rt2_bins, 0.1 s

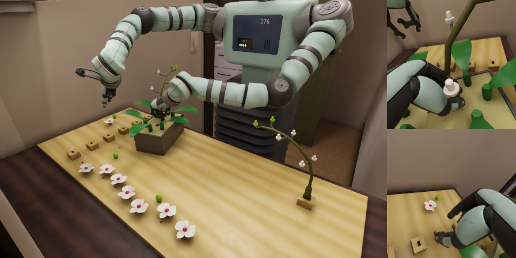R 539 -349 184, 20 -32 -92, -79 -61 4, 17, tips 13 19 105, 12 61 105, 6 36 62. L 400 -213 114, -38 -29 -88, -57 82 -2, 6, tips 14 -29 104, 20 -45 105, 5 -50 105. Base. Camera 913 360 474, -68 -55 -49, -62 78 -3

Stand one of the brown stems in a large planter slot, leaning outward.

0 128 128 128 128 128 128 199 128 128 128 128 128 128 128 128 128 128 128 128 128 128 128 255 128 128 128 128 128 128 128 128 128 128 128 128
